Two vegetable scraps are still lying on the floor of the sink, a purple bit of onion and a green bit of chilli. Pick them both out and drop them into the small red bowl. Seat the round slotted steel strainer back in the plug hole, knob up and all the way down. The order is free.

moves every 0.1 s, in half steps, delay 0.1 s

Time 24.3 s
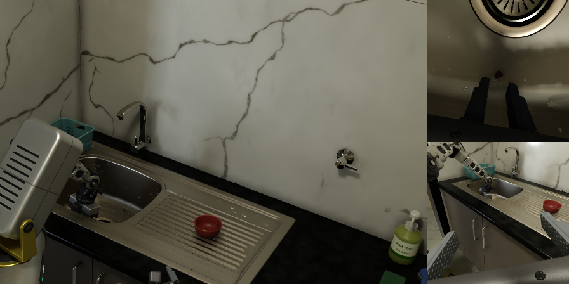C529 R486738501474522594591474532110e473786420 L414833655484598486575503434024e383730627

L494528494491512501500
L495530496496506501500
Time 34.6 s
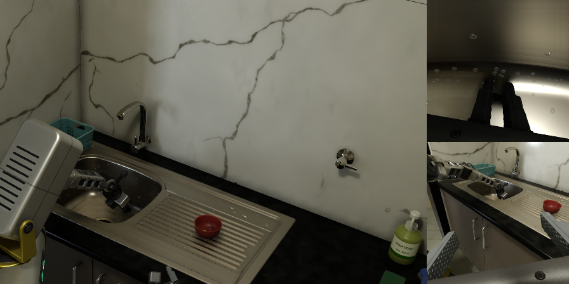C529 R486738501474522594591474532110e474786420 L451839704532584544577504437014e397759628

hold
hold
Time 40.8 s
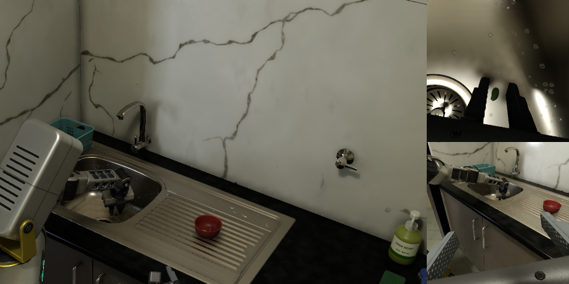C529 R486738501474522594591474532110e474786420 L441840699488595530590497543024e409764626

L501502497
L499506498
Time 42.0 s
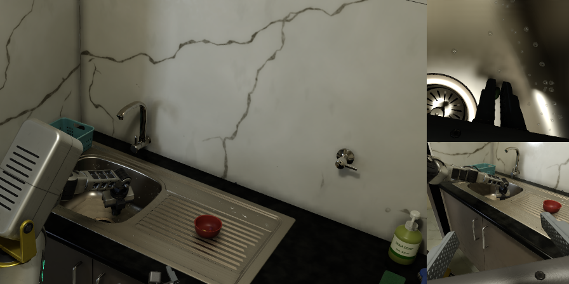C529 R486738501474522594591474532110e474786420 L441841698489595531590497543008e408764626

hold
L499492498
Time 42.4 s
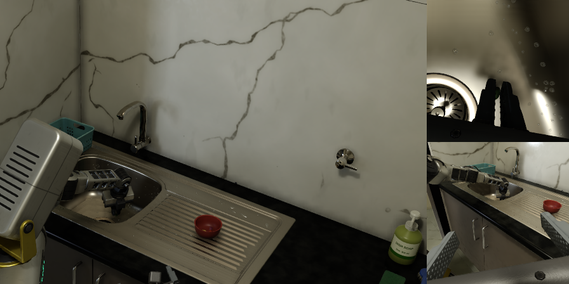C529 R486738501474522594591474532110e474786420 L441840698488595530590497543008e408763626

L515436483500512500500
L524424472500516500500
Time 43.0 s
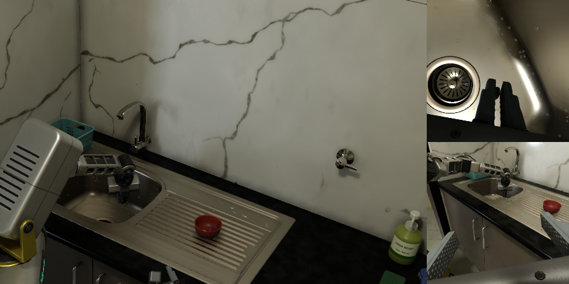C529 R486738501474522594591474532110e474786420 L449818690494594532596497527008e396750629

L555424449500530500500
L557428448500530500500
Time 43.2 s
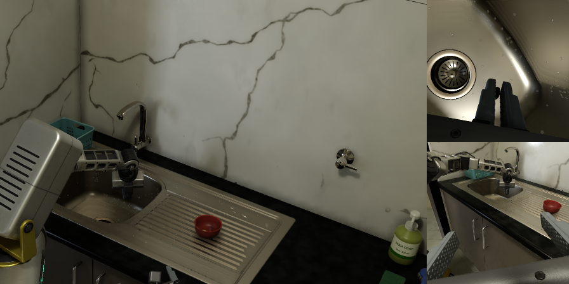C529 R486738501474522594591474532110e474786420 L454809684497594533599497516008e395747630

L558430447500532500500
L562434444500534500500
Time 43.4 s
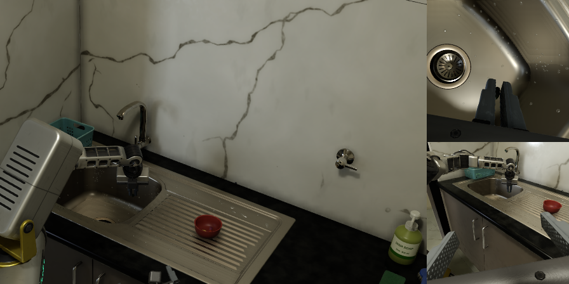C529 R486738501474522594591474532110e474786420 L460801679501594533600497505008e395746630

L565438442501534502500
L568444440501534502500
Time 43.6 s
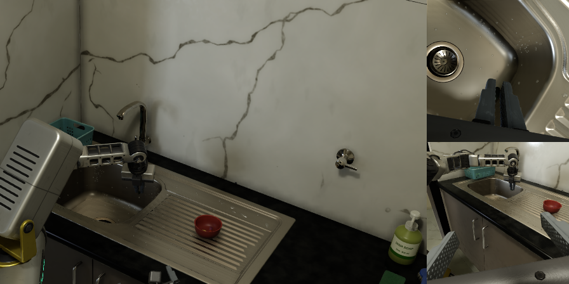C529 R486738501474522594591474532110e474786420 L467794673505594533600497492008e397746630

L571448438500534500500
L573456437500536500500
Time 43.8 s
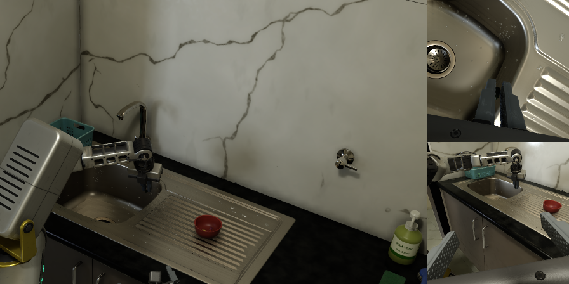C529 R486738501474522594591474532110e474786420 L474788666509594533598498480008e401748630

L574464434500536500500
L577472432501534502500
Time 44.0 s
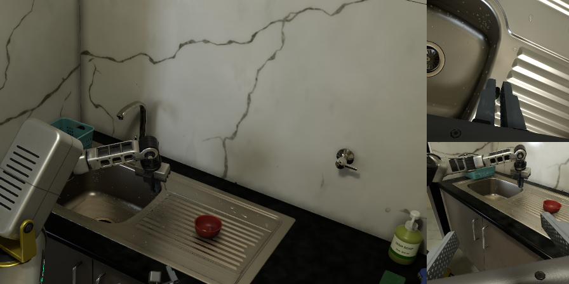C529 R486738501474522594591474532110e474786420 L482782659513594531594498467008e407750629

L579478431501532502500
L581484431500532500500
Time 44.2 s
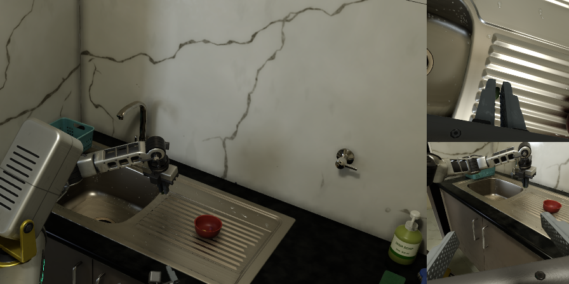C529 R486738501474522594591474532110e474786420 L491779652516594530589499455008e414752628

L581486431500532500500
L583490430500530500500
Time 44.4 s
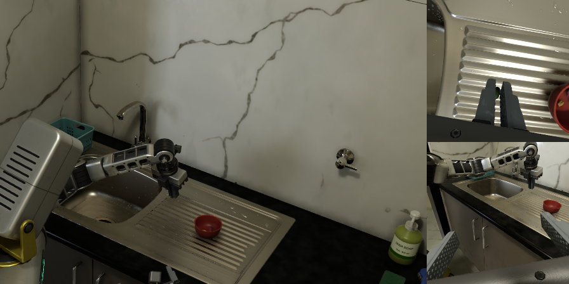C529 R486738501474522594591474532110e474786420 L499777644520594528583499444008e422753626

L581494431500528500500
L579502435500526500500
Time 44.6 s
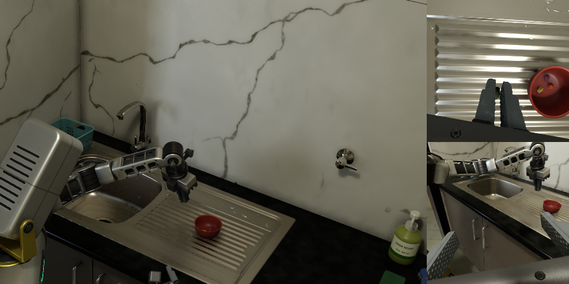C529 R486738501474522594591474532110e474786420 L508776637522594525576499435008e430753622

L575510440502524499500
L564522452502520499500
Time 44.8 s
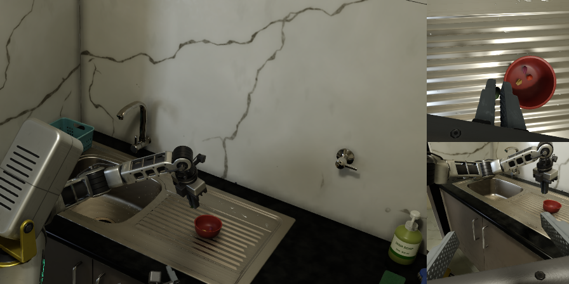C529 R486738501474522594591474532110e474786420 L517776629524594523569500428008e438753619

L550534464500514500500
L533538481500510500500
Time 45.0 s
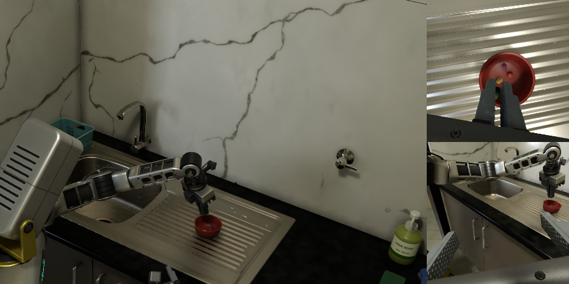C529 R486738501474522594591474532110e474786420 L524778624526594522563500423008e443754615

L517540493500508500500
L507532500
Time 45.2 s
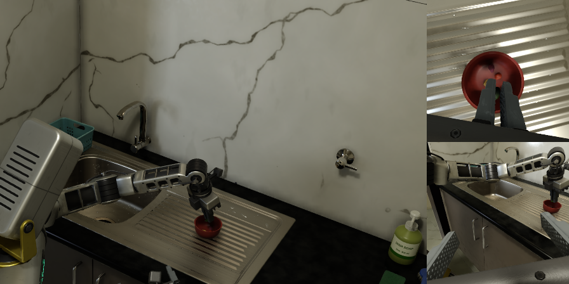C529 R486738501474522594591474532110e474786420 L528782621527594521560500420008e446755613

L503520501
L501508502
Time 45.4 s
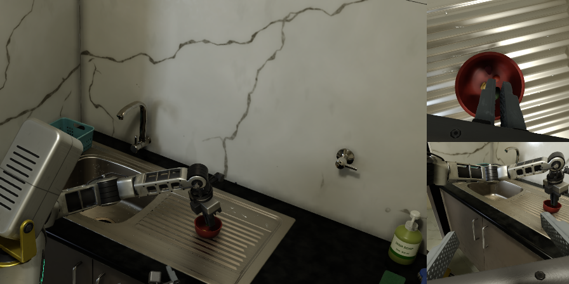C529 R486738501474522594591474532110e474786420 L529786621527594520559500419008e446756612

hold
hold
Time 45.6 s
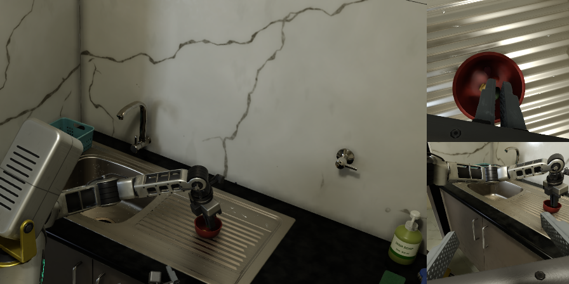C529 R486738501474522594591474532110e474786420 L529787621527594520559500419008e445757612

L500500500
L500500500500500500522
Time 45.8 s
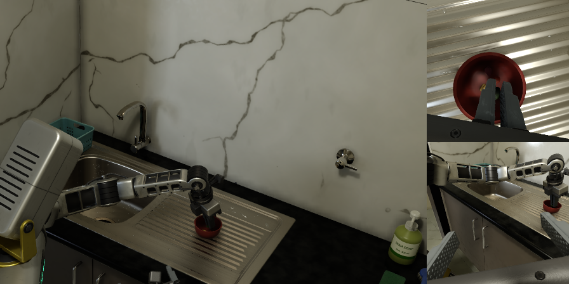C529 R486738501474522594591474532110e474786420 L529787622527594520559500419008e445757612

hold
hold
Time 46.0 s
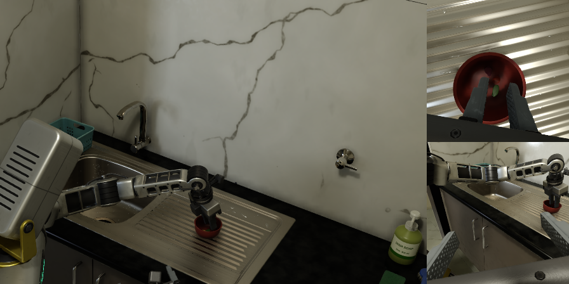C529 R486738501474522594591474532110e474786420 L529787622527594520559500419030e445757612

hold
L500498500
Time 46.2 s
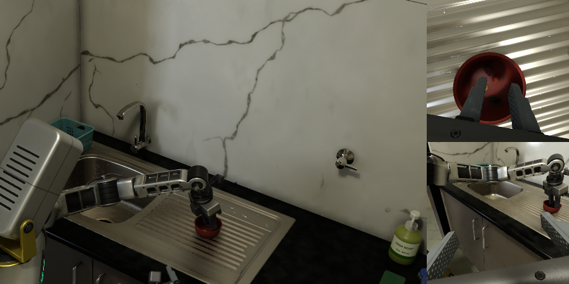C529 R486738501474522594591474532110e474786420 L529787622527594520559500419030e445757612

L499488498
L496476498
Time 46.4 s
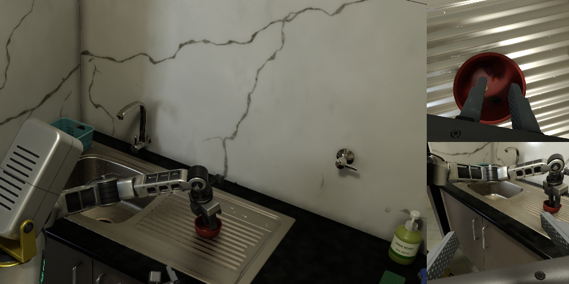C529 R486738501474522594591474532110e474786420 L529787622527594520559500419030e445757612

L488456493
L477440487
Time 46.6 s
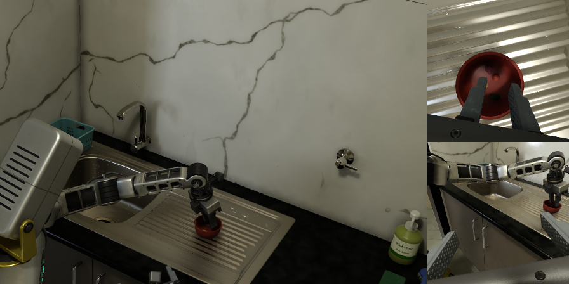C529 R486738501474522594591474532110e474786420 L529784621527594520559500419030e446756612

L461430481
L450432476
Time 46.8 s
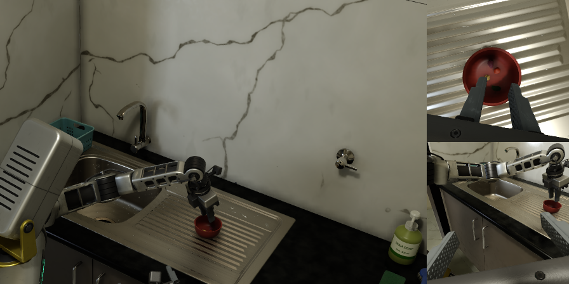C529 R486738501474522594591474532110e474786420 L526776619528594520559500419030e445754613

L450444476e477478520
L457458478e473476521
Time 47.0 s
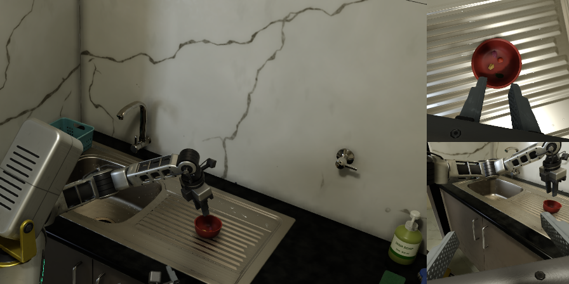C529 R486738501474522594591474532110e474786420 L520769617528594520559500419030e442752616

L468472485e478474517
L479484490e488480511
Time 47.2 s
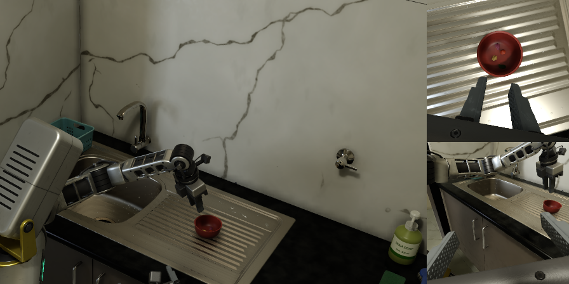C529 R486738501474522594591474532110e473786420 L516765615528594520559500419030e440749618

hold
L499498498
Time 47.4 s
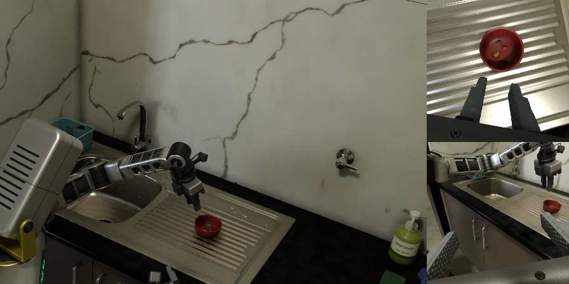C529 R486738501474522594591474532110e473786420 L514764614527594520559500419030e438747619

L500500500
hold
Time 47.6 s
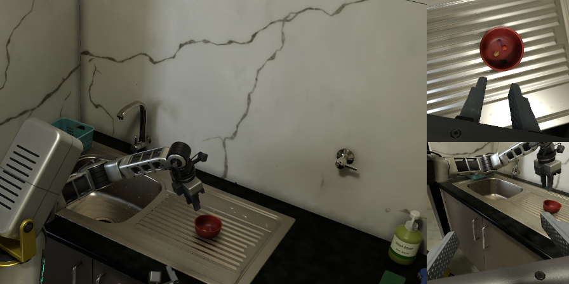C529 R486738501474522594591474532110e473786420 L514764614527594520559500419030e438747619

hold
hold
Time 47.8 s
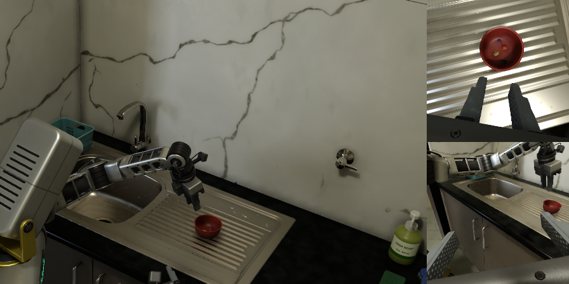C529 R486738501474522594591474532110e473786420 L514764614527594520559500419030e438747619

hold
hold
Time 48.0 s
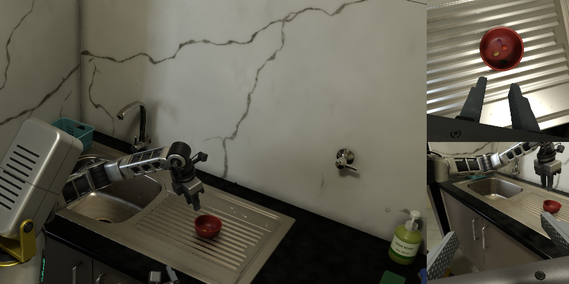C529 R486738501474522594591474532110e473786420 L514764614527594520559500419030e438747619

hold
hold
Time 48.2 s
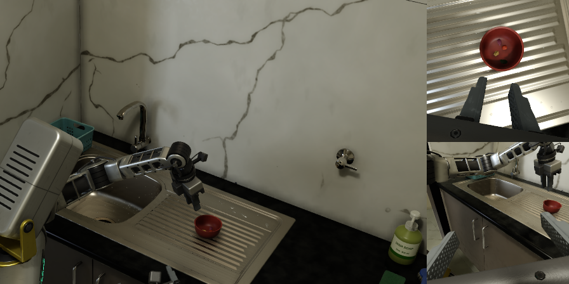C529 R486738501474522594591474532110e473786420 L514764614527594520559500419030e438747619

done
